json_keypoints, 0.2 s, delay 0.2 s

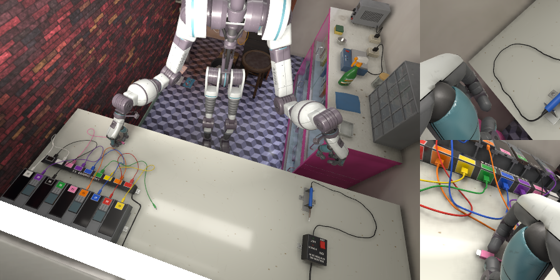R 487 -609 0, 12 5 -99, 81 -58 7, 0, tips 24 42 133, 27 71 136, 9 55 79. L 621 483 201, 0 1 -100, -50 -87 -1, 3, tips 24 -41 133, 27 -75 135, 9 -55 93. Base. Camera 1072 -109 1102, -50 2 -86, -4 100 5
{"right": {"points": [472.8, -614.3, 118.8, 478.8, -603.0, -1.0, 495.3, -614.7, 0.5], "thumb": [23.7, 42.3, 132.8], "index": [27.0, 70.5, 136.2], "middle": [8.9, 55.3, 79.0]}, "left": {"points": [621.0, 482.0, 320.9, 615.2, 473.3, 200.8, 626.6, 493.0, 201.0], "thumb": [24.3, -41.5, 132.9], "index": [26.8, -74.6, 135.4], "middle": [8.8, -54.7, 92.8]}, "base": [0.0, 0.0, 0.000]}

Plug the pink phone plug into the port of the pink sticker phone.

{"right": {"points": [472.7, -614.3, 118.5, 476.3, -601.4, -1.5, 497.5, -616.3, 0.4], "thumb": [23.7, 38.6, 132.8], "index": [26.1, 75.2, 136.1], "middle": [8.9, 55.3, 78.9]}, "left": {"points": [621.0, 481.9, 320.6, 615.3, 473.3, 200.5, 626.5, 492.9, 200.7], "thumb": [24.3, -41.9, 133.6], "index": [26.6, -74.8, 135.9], "middle": [8.8, -54.7, 93.6]}, "base": [0.1, 0.0, 0.000]}
